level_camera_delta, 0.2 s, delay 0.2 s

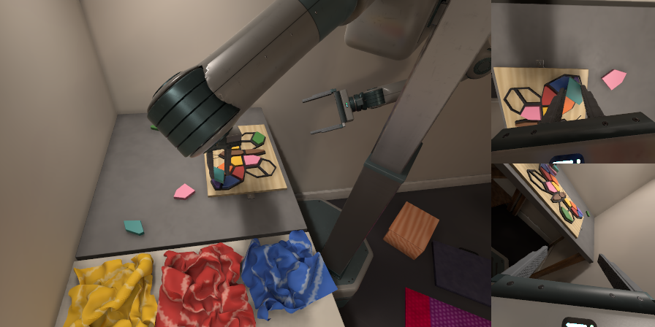R 300 634 959, -91 41 3, -27 -66 71, 128. L -55 640 618, 0 100 0, -94 0 -33, 40. Base. Camera 691, 3 69 72, 100 -5 0

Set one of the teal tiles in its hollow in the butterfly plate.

R500500500 L612501549500433500494 B500500500
